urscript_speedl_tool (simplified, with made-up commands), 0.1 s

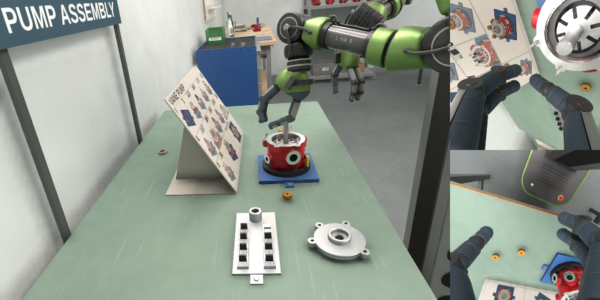R 367 319 1079, 0 100 0, 31 0 -95, 82, tips 0 -51 145, 12 49 146, -12 49 146. L 89 305 838, -57 82 5, 70 52 -49, 10, tips 0 15 146, 12 -13 147, -12 -13 147. Base. Camera 1319, -4 41 91, 100 9 0

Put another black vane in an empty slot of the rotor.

right: speedl(in_tool([0.000, 0.000, 0.000, 0.00, 0.00, 0.00]), a=5)
right: rq_move(87)
right: set_thumb([0.000, 0.000, 0.000])
right: set_index([0.000, 0.000, 0.000])
right: set_middle([0.000, 0.000, 0.000])
left: speedl(in_tool([-0.104, 0.001, 0.048, -0.25, -0.57, -1.26]), a=5)
left: rq_move(233)
left: set_thumb([0.000, 0.000, 0.000])
left: set_index([0.000, 0.000, 0.000])
left: set_middle([0.000, 0.000, 0.000])
set_base([0.000, 0.000, 0.00])
